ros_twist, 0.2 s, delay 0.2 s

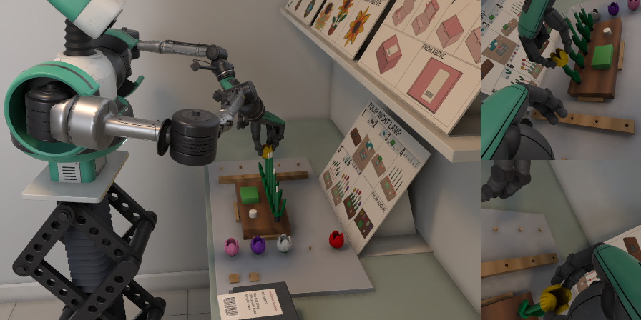R 456 166 160, 4 2 -100, 63 78 4, 29, tips 15 24 124, 24 68 125, 6 68 125, -10 41 60, -21 41 55. L 356 322 185, -6 -6 -100, -71 71 0, 55, tips 15 -12 124, 24 -82 125, 6 -81 125, -10 -40 66, -22 -39 59. Base. Camera 456 -1187 723, -5 91 -40, 100 4 -2

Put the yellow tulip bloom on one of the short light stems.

right_twist: {linear: {x: 0.000, y: 0.000, z: 0.000}, angular: {x: 0.00, y: 0.00, z: 0.00}}
right_gripper: {position: 0.035}
right_thumb: {thumb_x: 0.000, thumb_y: -0.007, thumb_z: 0.001}
right_index: {index_x: 0.000, index_y: 0.013, index_z: 0.003}
right_middle: {middle_x: 0.000, middle_y: 0.013, middle_z: 0.001}
right_ring: {ring_x: 0.000, ring_y: 0.000, ring_z: 0.000}
right_little: {little_x: 0.000, little_y: 0.000, little_z: 0.000}
left_twist: {linear: {x: 0.000, y: 0.000, z: 0.000}, angular: {x: 0.00, y: 0.00, z: 0.00}}
left_gripper: {position: 0.055}
left_thumb: {thumb_x: 0.000, thumb_y: 0.000, thumb_z: 0.000}
left_index: {index_x: 0.000, index_y: 0.000, index_z: 0.000}
left_middle: {middle_x: 0.000, middle_y: 0.000, middle_z: 0.000}
left_ring: {ring_x: 0.000, ring_y: 0.000, ring_z: 0.000}
left_little: {little_x: 0.000, little_y: 0.000, little_z: 0.000}
cmd_vel: {linear: {x: 0.000, y: 0.000}, angular: {z: 0.00}}
